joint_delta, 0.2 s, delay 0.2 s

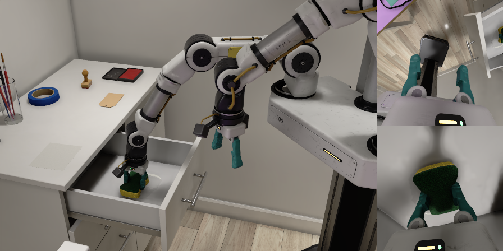R joints 26 79 4 69 -13 26 -59, 503 -383 709, 8 -8 -99, 70 -70 11, 38. L joints -29 19 0 109 0 52 28, 403 -7 1020, 0 0 -100, 0 -100 0, 72. Torso joints 684. Camera 854 657 1574, -40 -76 -51, -88 47 -1

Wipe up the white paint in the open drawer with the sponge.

R448532500427508542538498
